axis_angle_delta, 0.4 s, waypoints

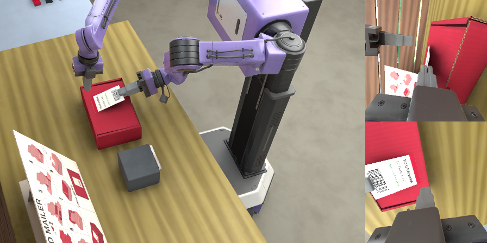R 609 -75 920, 14 0 -99, 99 0 14, 0. L 493 -35 888, 97 -4 -26, -26 1 -97, 0. Base. Camera 735 991 2044, -27 -56 -78, -93 35 7

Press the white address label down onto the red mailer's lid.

right position: -0.5 4.0 -4.9; rotation: 0.33 -0.93 0.14 0.1
left position: -0.5 0.2 -1.9; rotation: -0.06 0.85 0.52 0.1; gripper: 0.0
base: 0.0 0.0 0.0
